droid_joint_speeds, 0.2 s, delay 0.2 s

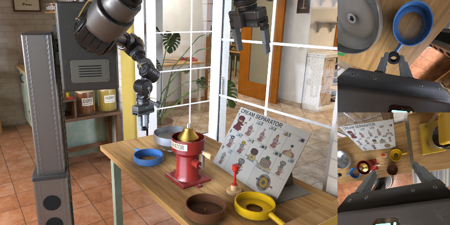R joints 142 40 -126 111 -65 22 139, 535 -296 590, 29 9 -95, 32 -95 0, 100. L joints 68 55 -117 124 -57 -34 95, 301 341 145, 0 0 -100, -84 -55 0, 29. Torso joints 915. Base. Camera 28 -1229 678, 24 93 -28, 97 -25 0

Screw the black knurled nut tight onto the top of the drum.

[-0.51, 0.41, 0.07, 0.46, 0.51, -0.82, -0.52, 0.09, 0.28, -0.61, 0.15, 0.10, -0.41, 0.30, 0.85, 0.99, 0.000, 0.000, 0.000, 0.00]
